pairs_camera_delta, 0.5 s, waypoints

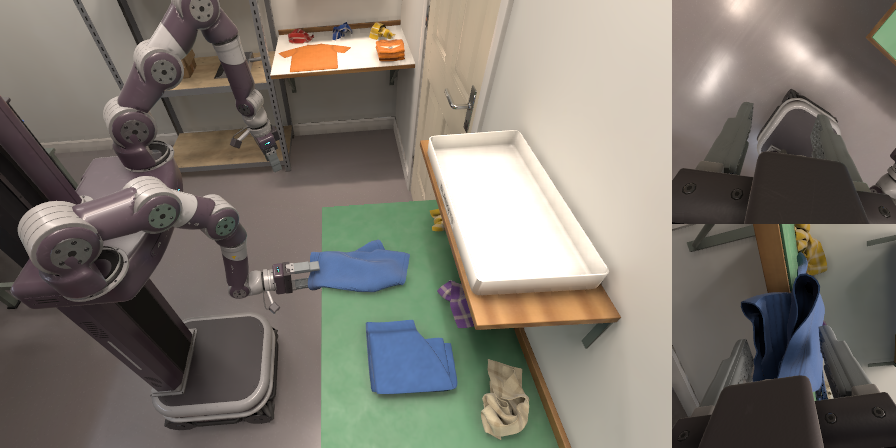R -62 150 1109, 98 -12 15, 2 -68 -73, 67. L -208 -205 1220, 17 63 76, 45 63 -63, 59. Base. Camera 1653, -7 -68 -73

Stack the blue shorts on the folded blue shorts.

R: position x=-2 y=-7 z=-12 rotation rx=-0.1 ry=-0.2 rz=+0.1 grip=-26 | L: position x=+0 y=+0 z=+0 | base forward=+0 left=+0 turn_left=+0.0
